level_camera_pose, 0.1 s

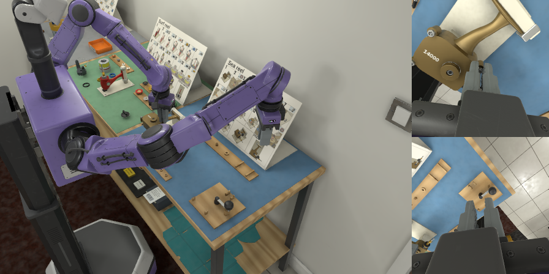R 174 712 783, 0 100 0, 10 0 -99, 15. L -172 927 1142, 0 100 1, 94 0 -34, 7. Base. Camera 1043, 0 67 74, 100 0 0
R543678446500600500510500401015 L457732535500600501594500466007 B500500500

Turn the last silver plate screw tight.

L457732535500600500556500417000
